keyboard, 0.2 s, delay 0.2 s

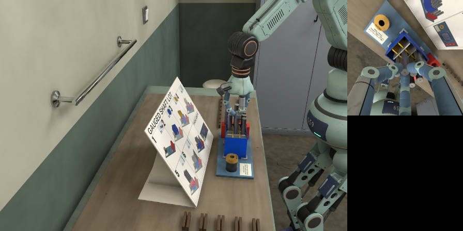R 213 554 1035, 0 100 4, -10 -4 99, 10, tips 0 -13 145, 11 6 146, -12 7 146. Base. Camera 750, -1 47 88, 100 3 0

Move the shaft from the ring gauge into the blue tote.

> f5 x1
